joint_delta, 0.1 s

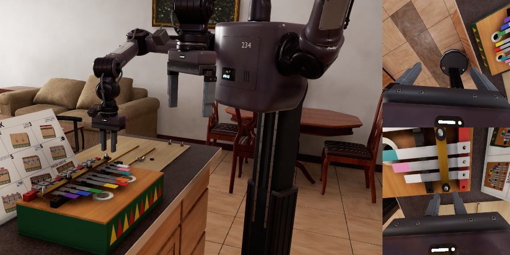R joints 99 69 -116 110 -72 -3 97, 415 -336 164, 0 0 -100, 54 -84 0, 28. L joints 144 31 -132 104 -72 41 152, 478 186 410, 0 0 -100, 0 -100 0, 110. Torso joints 917. Base. Camera 956 774 548, -62 -75 -24, -78 63 5

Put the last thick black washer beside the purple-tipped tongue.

R495579493546499472465500 L500500500501500500501500 B500500500
